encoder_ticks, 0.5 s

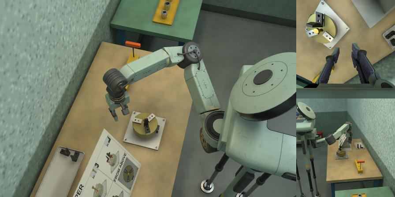R joints 59 112 -69 108 -63 102 -80, 645 2 175, 0 -2 -100, 70 71 -1, 36. Torso joints 619. Base. Camera 349 616 1351, 14 -52 -84, -96 -29 1
2722,3323,1262,3280,1333,3211,1143,36,619,0,0,2048

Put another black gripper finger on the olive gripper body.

2520,3271,1160,3029,1238,3220,885,36,619,0,0,2048
